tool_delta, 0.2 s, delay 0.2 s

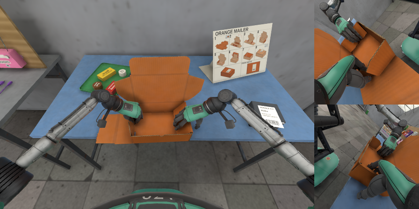R 142 545 310, -8 100 0, -100 -8 -5, 83, tips 15 1 126, 21 100 126, 4 100 125, -13 97 121, -28 97 106. L -109 559 352, 0 99 15, -100 0 2, 0, tips 15 -38 124, 20 -50 125, 5 -50 125, -12 -49 121, -27 -48 109. Base. Head 0 48. Camera 577, 0 77 63, 100 0 0

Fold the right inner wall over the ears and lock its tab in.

R498503500500500500499t500500499i500500500m499499500r500500500l500500500 L503503514499501500500t504469485i499514493m499506497r500504499l500501500 B500500500 E500500
